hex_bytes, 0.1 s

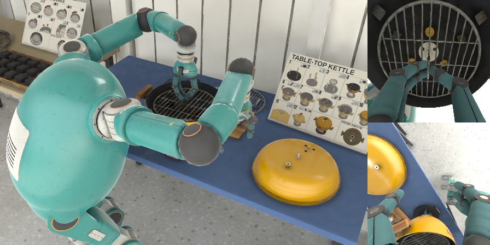R 150 734 962, -1 100 0, -85 -1 -53, 101, tips 0 -60 145, 12 58 147, -12 58 147. L 1 761 1268, -2 100 -2, 87 0 -49, 0, tips 0 7 144, 12 -8 146, -12 -8 146. Base. Camera 987, 0 57 82, 100 1 0

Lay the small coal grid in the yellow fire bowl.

8008008008008008003138008008008008008008008008007FC80881A800800800FFF800800800800800800800800800800800800
